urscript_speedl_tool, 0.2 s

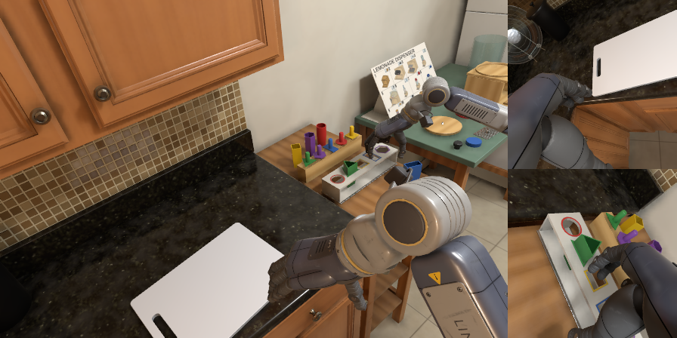R 329 663 899, 0 100 0, -96 0 27, 73, tips 15 3 124, 23 91 125, 6 91 125, -10 40 66, -21 39 59. L 31 458 298, 0 100 0, 91 0 -41, 96, tips 15 12 123, 21 -106 124, 4 -106 125, -13 -107 122, -28 -104 102. Base. Camera 795, -9 59 80, 99 15 0

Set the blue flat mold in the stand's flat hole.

speedl(in_tool([-0.009, -0.124, 0.023, -0.01, -0.01, -0.66]), a=5) # right
rq_move(61) # right
set_thumb([0.000, 0.000, 0.000]) # right
set_index([0.000, 0.000, 0.000]) # right
set_middle([0.000, 0.000, 0.000]) # right
set_ring([0.000, 0.000, 0.000]) # right
set_little([0.000, 0.000, 0.000]) # right
speedl(in_tool([0.000, 0.000, 0.000, 0.00, 0.00, 0.00]), a=5) # left
rq_move(0) # left
set_thumb([0.000, 0.000, 0.000]) # left
set_index([0.000, 0.000, 0.000]) # left
set_middle([0.000, 0.000, 0.000]) # left
set_ring([0.000, 0.000, 0.000]) # left
set_little([0.000, 0.000, 0.000]) # left
set_base([0.000, 0.000, 0.00])
